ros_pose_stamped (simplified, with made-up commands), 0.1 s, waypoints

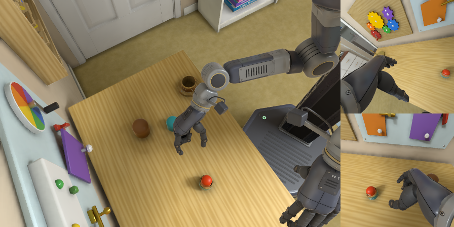R 455 -316 99, 31 45 -84, 82 -57 0, 39, tips 15 10 124, 15 84 126, 6 44 74, -10 40 66, -22 39 59. L 462 -47 289, 3 -7 -100, -97 -25 -1, 96, tips 15 12 123, 21 -106 124, 4 -106 125, -13 -107 122, -28 -104 102. Camera 659 -184 898, -30 -29 -91, -60 80 -6
right_pose: {position: {x: 0.4548, y: -0.3157, z: 0.0991}, orientation: {x: -0.850, y: -0.445, z: -0.250, w: 0.132}}
right_gripper: {position: 0.0391}
right_thumb: {thumb_x: 0.0146, thumb_y: 0.0097, thumb_z: 0.1242}
right_index: {index_x: 0.0148, index_y: 0.0840, index_z: 0.1255}
right_middle: {middle_x: 0.0062, middle_y: 0.0437, middle_z: 0.0738}
right_ring: {ring_x: -0.0097, ring_y: 0.0404, ring_z: 0.0656}
right_little: {little_x: -0.0215, little_y: 0.0393, little_z: 0.0591}
left_pose: {position: {x: 0.4624, y: -0.0468, z: 0.2893}, orientation: {x: 0.789, y: -0.613, z: 0.034, w: 0.021}}
left_gripper: {position: 0.0960}
left_thumb: {thumb_x: 0.0150, thumb_y: 0.0119, thumb_z: 0.1231}
left_index: {index_x: 0.0211, index_y: -0.1056, index_z: 0.1242}
left_middle: {middle_x: 0.0040, middle_y: -0.1062, middle_z: 0.1253}
left_ring: {ring_x: -0.0126, ring_y: -0.1069, ring_z: 0.1215}
left_little: {little_x: -0.0282, little_y: -0.1043, little_z: 0.1022}

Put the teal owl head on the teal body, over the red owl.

right_pose: {position: {x: 0.4091, y: -0.3979, z: 0.0952}, orientation: {x: -0.851, y: -0.443, z: -0.249, w: 0.132}}
right_thumb: {thumb_x: 0.0147, thumb_y: 0.0096, thumb_z: 0.1242}
right_index: {index_x: 0.0148, index_y: 0.0837, index_z: 0.1255}
right_middle: {middle_x: 0.0067, middle_y: 0.0439, middle_z: 0.0732}
right_ring: {ring_x: -0.0097, ring_y: 0.0404, ring_z: 0.0658}
right_little: {little_x: -0.0214, little_y: 0.0393, little_z: 0.0591}
left_pose: {position: {x: 0.4629, y: -0.0466, z: 0.2889}, orientation: {x: 0.789, y: -0.613, z: 0.034, w: 0.021}}
